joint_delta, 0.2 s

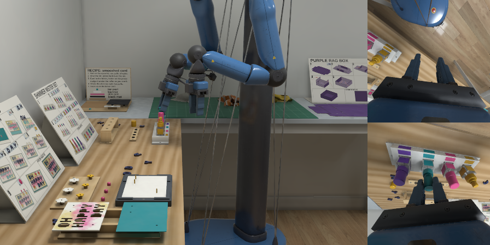R joints -30 -33 130 -12 -80 36, 287 -149 118, 34 -4 -94, 11 99 0, 23. L joints -22 -23 134 0 -111 25, 271 140 159, 0 0 -100, -6 100 0, 40. Torso joints 788. Base. Camera 1121 1676 536, -45 -86 -23, -89 46 1

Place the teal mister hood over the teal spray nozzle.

R501500488500512502489 B500500500
